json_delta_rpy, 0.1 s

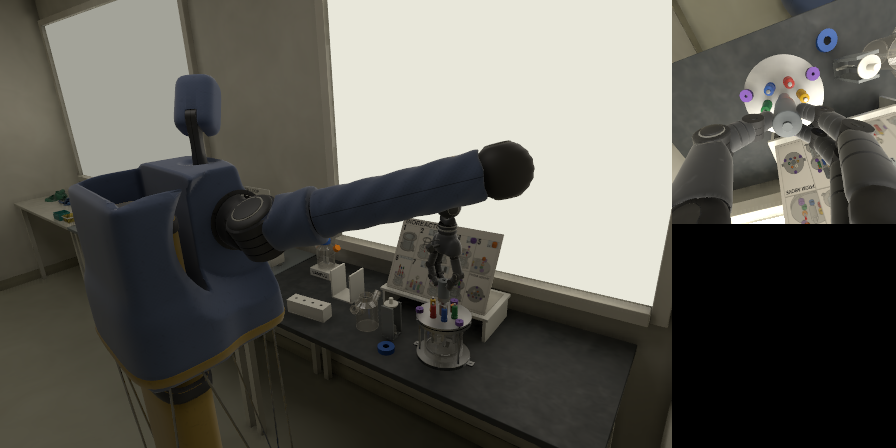R 662 -377 283, 0 3 -100, 25 97 3, 26, tips 0 -23 175, 15 25 178, -15 25 178. Base. Camera -448 -1109 954, 63 71 -33, 73 -68 -6

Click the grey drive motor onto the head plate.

{"arm": {"position": {"x": 0.1, "y": -0.2, "z": -2.0}, "grip": 0.07}}
